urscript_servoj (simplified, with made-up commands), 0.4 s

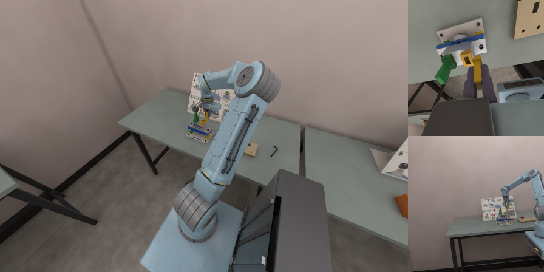R joints -72 -41 -119 100 -61 74 38, 246 -465 190, 0 0 -100, -100 3 0, 9. Torso joints 557. Camera -24 113 684, 31 -61 -73, -89 -45 0
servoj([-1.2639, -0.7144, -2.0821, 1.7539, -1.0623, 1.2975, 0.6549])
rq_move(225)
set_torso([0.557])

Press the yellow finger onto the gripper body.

servoj([-1.3275, -0.7257, -2.0869, 1.7413, -1.0694, 1.2966, 0.7135])
rq_move(255)
